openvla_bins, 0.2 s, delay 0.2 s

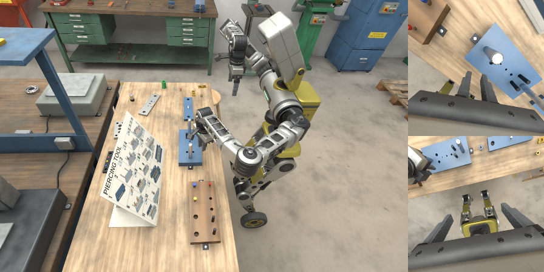R 136 -241 1046, -5 69 73, -7 -73 68, 110. L -10 52 1075, -6 68 73, -55 -63 55, 22. Base. Camera 921, 5 -68 -73

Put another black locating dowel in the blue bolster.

128 128 128 128 128 128 255 138 154 103 127 128 128 57 128 128 128
